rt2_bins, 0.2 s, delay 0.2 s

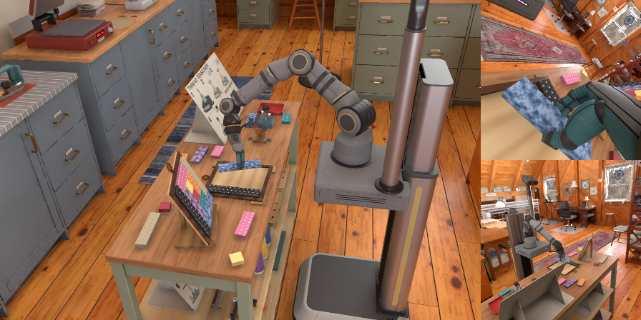R 464 38 862, -1 4 -100, -37 93 4, 35, tips 12 14 104, 18 61 105, 3 62 105. Base. Camera 103 1377 1796, 22 -81 -55, -97 -23 -5

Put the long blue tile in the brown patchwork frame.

0 121 126 126 128 127 157 191 128 128 128 128 128 128 128 128 128 128 128 128
